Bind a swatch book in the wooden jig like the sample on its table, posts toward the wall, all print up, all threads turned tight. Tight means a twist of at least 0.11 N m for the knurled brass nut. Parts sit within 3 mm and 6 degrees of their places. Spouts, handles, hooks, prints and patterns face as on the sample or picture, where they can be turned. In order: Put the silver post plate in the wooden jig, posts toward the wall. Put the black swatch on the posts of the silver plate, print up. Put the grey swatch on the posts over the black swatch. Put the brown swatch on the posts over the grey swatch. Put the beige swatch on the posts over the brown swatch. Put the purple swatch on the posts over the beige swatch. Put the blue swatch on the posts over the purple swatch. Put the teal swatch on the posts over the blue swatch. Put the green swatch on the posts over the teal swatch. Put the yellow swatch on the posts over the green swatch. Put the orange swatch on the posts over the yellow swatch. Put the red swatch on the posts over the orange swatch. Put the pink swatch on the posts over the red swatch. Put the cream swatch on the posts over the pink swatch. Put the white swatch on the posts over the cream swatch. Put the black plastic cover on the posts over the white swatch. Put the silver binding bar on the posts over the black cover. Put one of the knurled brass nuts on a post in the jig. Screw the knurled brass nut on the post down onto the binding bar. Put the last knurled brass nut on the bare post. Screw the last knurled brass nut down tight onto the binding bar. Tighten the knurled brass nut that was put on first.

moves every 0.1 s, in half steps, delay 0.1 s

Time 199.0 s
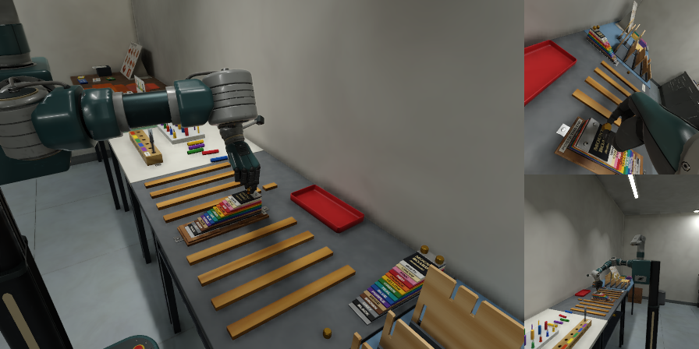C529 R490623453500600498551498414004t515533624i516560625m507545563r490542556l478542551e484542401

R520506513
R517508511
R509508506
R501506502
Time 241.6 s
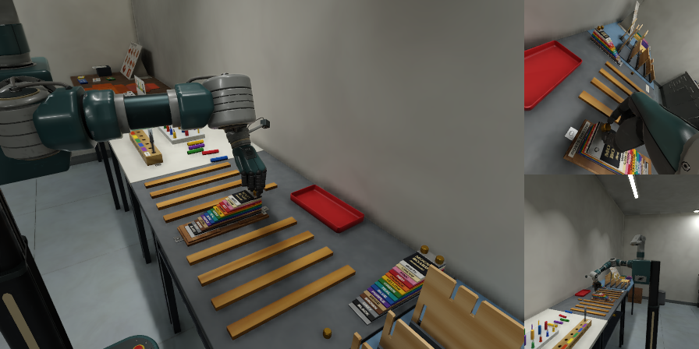C529 R495626455500600498552498414010t515528625i515562626m506545575r490541566l479540560e483545403

Rt487506500i512495500
Rt491507499i509493499
Rt497507499i503493499
Rt503508500i497493499
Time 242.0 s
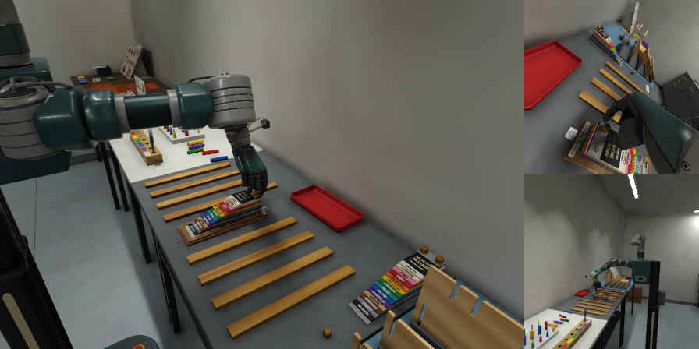C529 R495626455500600498551499414005t503532625i528558626m506545575r490541566l479540560e483545403

Rt506508500i495492499
Rt507504500i496495499
Ri497496498
Rt506502499i496496498
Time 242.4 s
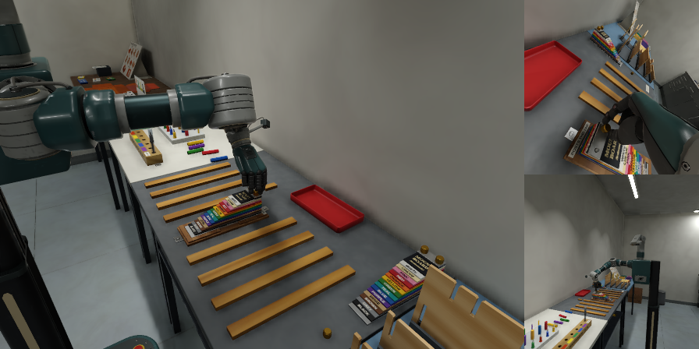C529 R495626455500600498551498414000t504537625i526554626m506545575r490541566l479540560e483544403

Rt507503499i496496498
Rt508503499i495496498
Rt508503499i495496498
Rt508504499i495495498
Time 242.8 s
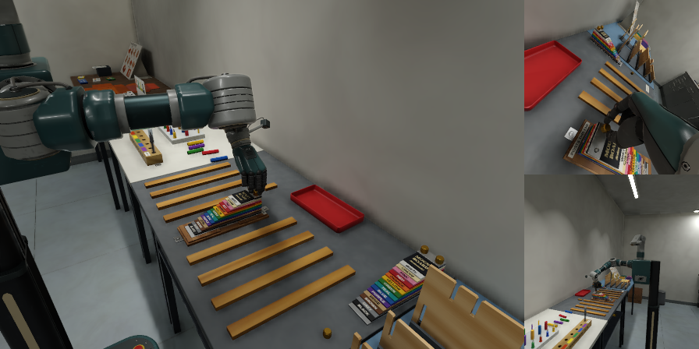C529 R495626455500600498551498414001t507535625i523556626m506545575r490541566l479540560e483545403

Rt508505498
hold
Rt504499500i499502500
Rt503496500i499505500
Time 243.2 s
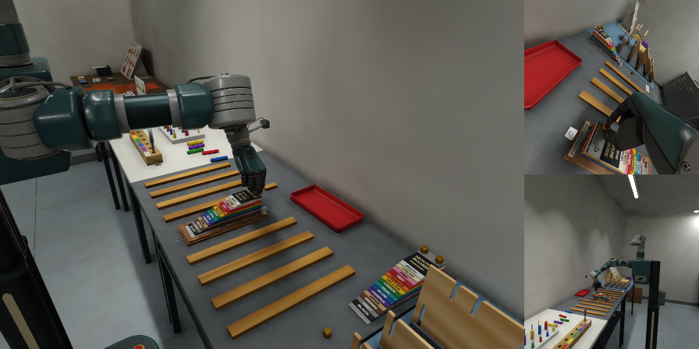C529 R495626455500600498552498414005t513532625i516558626m506545575r490541566l479540560e483545403

Rt502496500i499505500
Rt498497500i502504500
Rt492500500i508500500
Rt487504500i511496500
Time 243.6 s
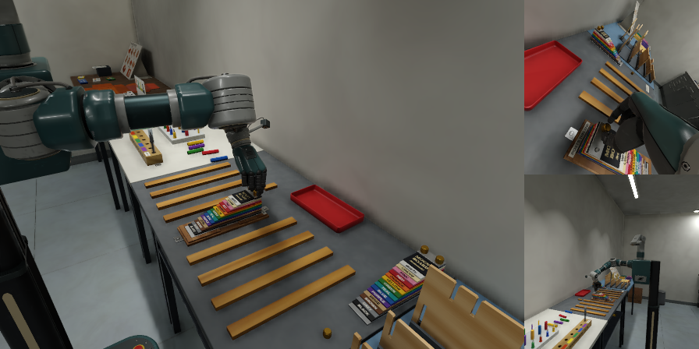C529 R495626455500600498551499414011t515528625i516563626m506545575r490541566l479540560e483545403

Rt488507500i511494500
Rt494507499i505493499
Rt501508500i499493499
Rt506508499i495492498
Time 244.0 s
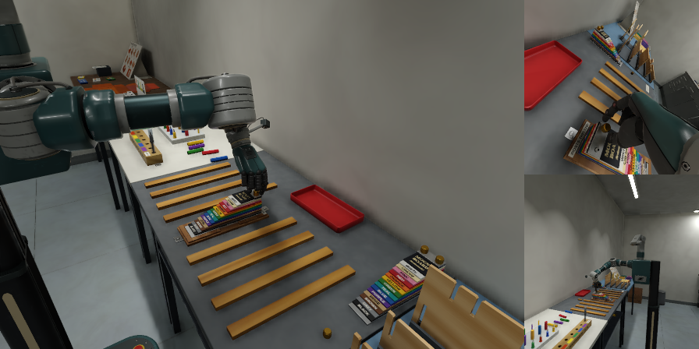C529 R495626455500600498551499414003t501533625i529557626m506545575r490541566l479540560e483545403

Rt508505500
hold
Rt506502500i497496499
Rt506502499i496496498
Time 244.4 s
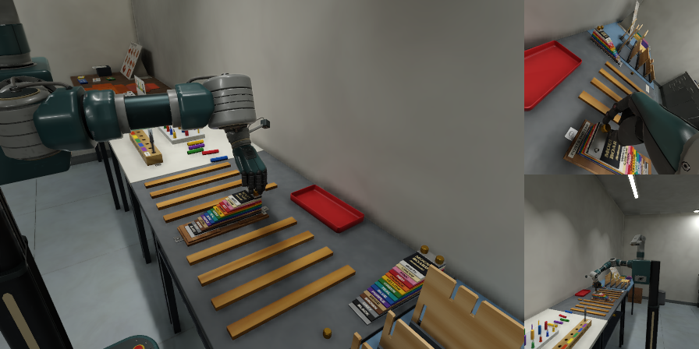C529 R495626455500600498551498414000t505537625i526555626m506545575r490541566l479540560e483545403

Rt507502499i495496498
Rt508503499i495496498
Rt508504499i495496498
Rt509505498i496495498
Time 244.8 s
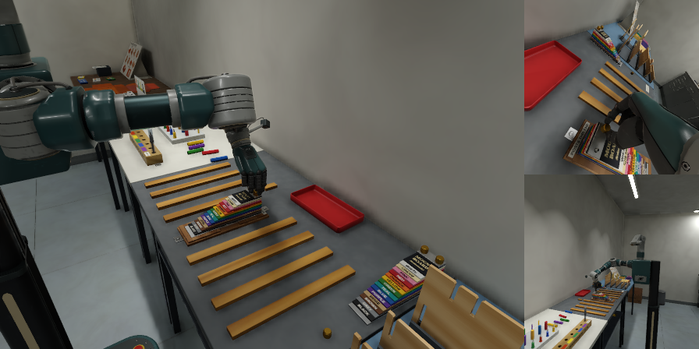C529 R495626455500600498551498414002t508534625i521557626m506545575r490541566l479540560e483545403

hold
Rt505499500i499501500
Rt503497500i499503500
Rt503495500i499505500
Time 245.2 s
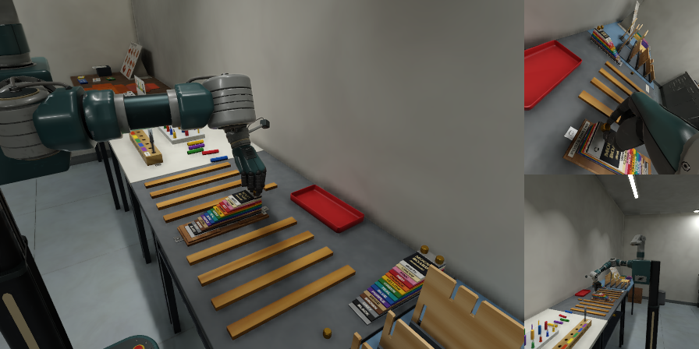C529 R495626455500600498552498414005t513531625i516558626m506545575r490541566l479540560e483545403

Rt500497500i500504500
Rt494499500i505502500
Rt488503500i510498500
Rt487506500i512495500
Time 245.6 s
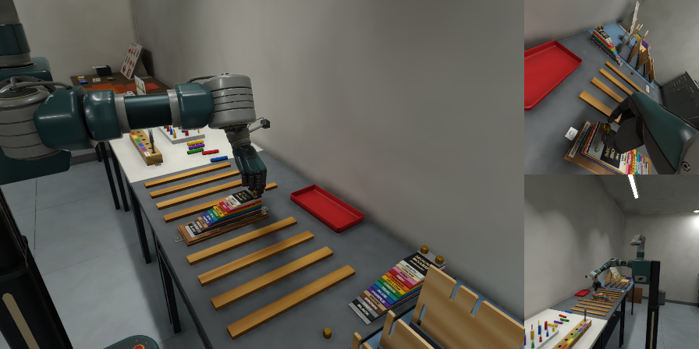C529 R495626455500600498551499414011t515527625i516562626m506545575r490541566l479540560e483545403

Rt492507500i508493500
Rt499507499i502493499
Rt505508499i497492498
Rt507508499i495492498
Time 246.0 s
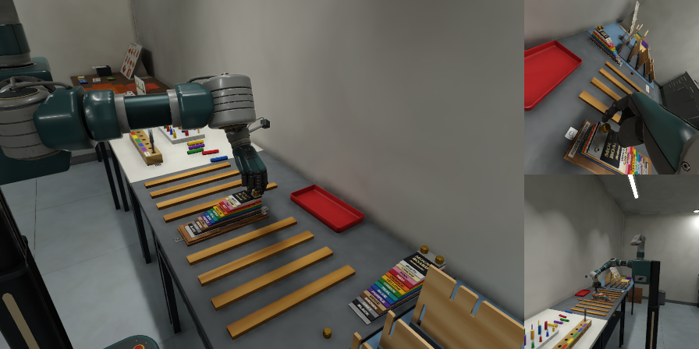C529 R495626455500600498551499414003t502533625i529557626m506545575r490541566l479540560e483545403

Rt506504500i496495499
Ri496496499
Rt506502500i496496498
Rt507502499i496496498
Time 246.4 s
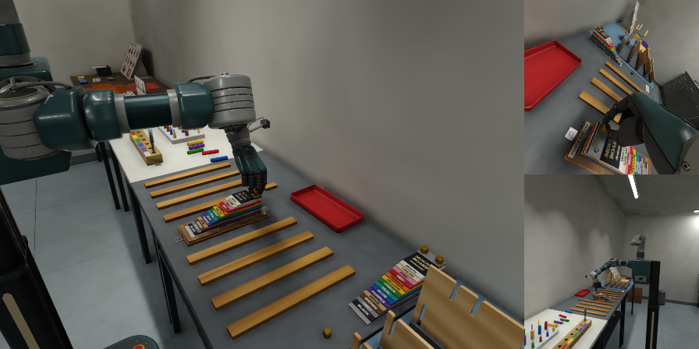C529 R495626455500600498551498414000t505537624i526555626m506545575r490541566l479540560e483544403

Rt508503499i496496498
Rt508503499i495496498
Rt508504499i495495498
Rt508505498
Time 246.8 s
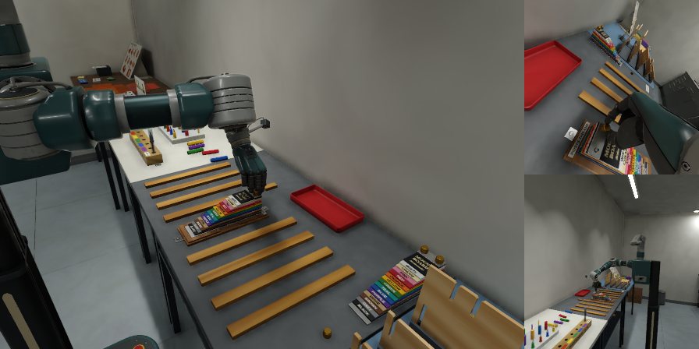C529 R495626455500600498551499414002t509534625i520557626m506545575r490541566l479540560e483544403

Rt507506498
Rt504498500i499502500
Rt503496500i499505500
Rt502495500i499505500
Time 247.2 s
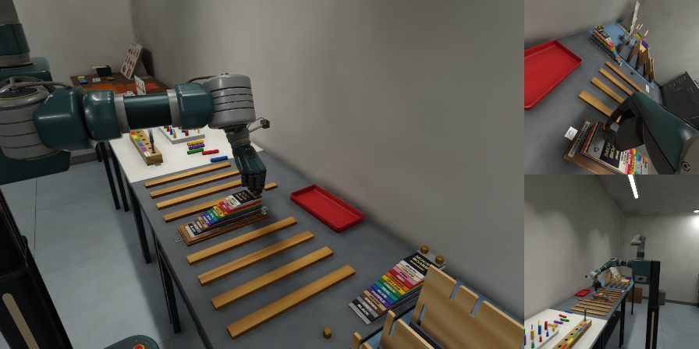C529 R495626455500600498552499414005t513532625i516558626m506545575r490541566l479540560e483545403

Rt497497500i503503500
Rt491501500i509500500
Rt487505500i512496500
Rt489507500i510494500
